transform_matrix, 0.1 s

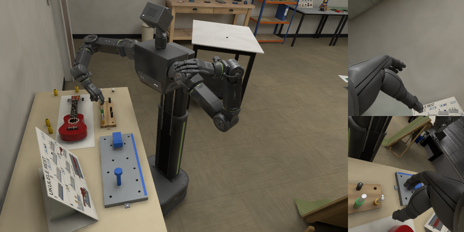R 343 -217 1015, 0 0 -100, -33 94 0, 60, tips 12 3 105, 20 76 105, 5 76 106, -9 34 55, -18 32 50. L 307 380 1434, 56 -63 -53, -66 4 -75, 81, tips 13 10 103, 18 -89 104, 3 -90 105, -11 -90 102, -24 -88 86. Base. Camera 977 922 1844, -62 -52 -58, -69 72 9
right matrix: -0.945 -0.328 0.004 0.343 -0.328 0.945 0.005 -0.217 -0.006 0.003 -1.000 1.015; gripper: 0.060; thumb: 0.012 0.003 0.105; index: 0.020 0.076 0.105; middle: 0.005 0.076 0.106; ring: -0.009 0.034 0.055; little: -0.018 0.032 0.050
left matrix: -0.496 -0.662 0.562 0.307 -0.772 0.040 -0.634 0.380 0.397 -0.749 -0.531 1.434; gripper: 0.081; thumb: 0.013 0.010 0.103; index: 0.018 -0.089 0.104; middle: 0.003 -0.090 0.105; ring: -0.011 -0.090 0.102; little: -0.024 -0.088 0.086
base: 0.000 0.000 0.000

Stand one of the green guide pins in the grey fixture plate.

right matrix: -0.944 -0.329 0.004 0.344 -0.328 0.944 0.005 -0.216 -0.005 0.003 -1.000 1.014
left matrix: -0.495 -0.663 0.561 0.308 -0.772 0.039 -0.635 0.380 0.399 -0.748 -0.531 1.433
base: -0.041 -0.017 0.000
